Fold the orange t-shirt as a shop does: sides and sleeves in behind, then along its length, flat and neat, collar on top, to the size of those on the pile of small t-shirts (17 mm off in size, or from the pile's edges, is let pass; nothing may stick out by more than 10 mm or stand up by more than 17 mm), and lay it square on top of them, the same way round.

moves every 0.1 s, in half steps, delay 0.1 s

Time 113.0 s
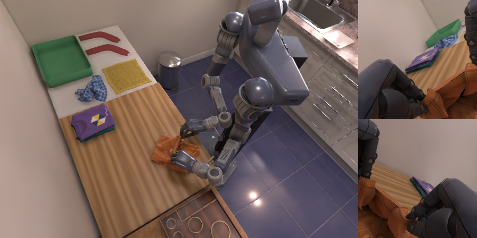C557 R532764393447583485416446497000t515539625i522552626m504551625r488547622l473549610e571746480 L523764363459583537575554462000t515462626i522449626m504451625r488453622l472451609e604744393

R521520495501502503500 L521522495
R519518496500502504500 L519520496501498503500
R519520496 L519518496501498503500e515496499
R516518497499500502500 L516516497501498503500e517496496
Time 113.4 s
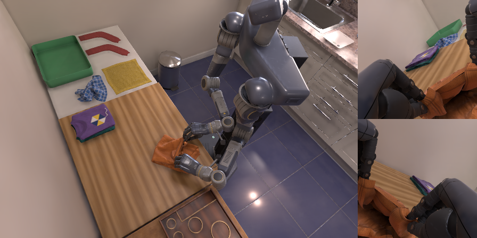C557 R537770392444581485418443498000t515539625i522552626m504551625r488547622l473549610e570745476 L527770361455581537574557464000t515462626i522449626m504451625r488453622l472451609e608743394

R516516497499500502500 L513516499501500503500e514496497
R513514499499502502500 L513516499501500503500e512496496
R511512500499502502500 L511512500e511498498
R506506500 L506506500
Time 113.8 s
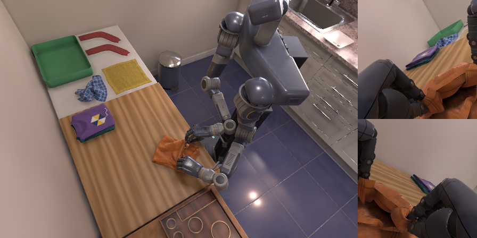C557 R539774391442580486419442499000t515539625i522552626m504551625r488547622l473549610e570745474 L530774361454580538573559465000t515462626i522449626m504451625r488453622l472451609e611742393

hold
hold
R501500503
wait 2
R501500503
hold
R501500503
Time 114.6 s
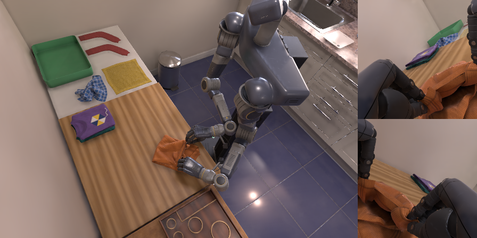C557 R540774391442580486419442499000t515539625i522552626m504551625r488547622l473549610e570745474 L530774361454580538573558465000t515462626i522449626m504451625r488453622l472451609e611743393

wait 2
R504502501501500503500 L504502500501498503500
R506504500500500504500 L509504499
R509506499499502504500 L511506500500500504500
R511508500498502506500 L511508500502500505500e508496495
